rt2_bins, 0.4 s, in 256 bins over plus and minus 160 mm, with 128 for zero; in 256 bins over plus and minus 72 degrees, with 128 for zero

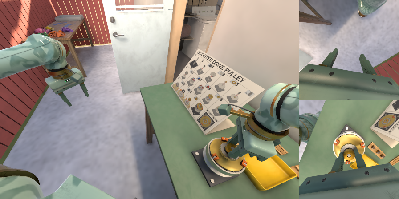R 378 -171 160, 1 1 -100, 100 -7 1, 32. L 371 451 182, 0 0 -100, -94 34 0, 67. Base. Camera 149 29 521, 67 25 -70, 35 -94 0

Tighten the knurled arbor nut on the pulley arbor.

0 128 129 128 129 129 63 254 128 128 128 128 128 128 99 128 128 128
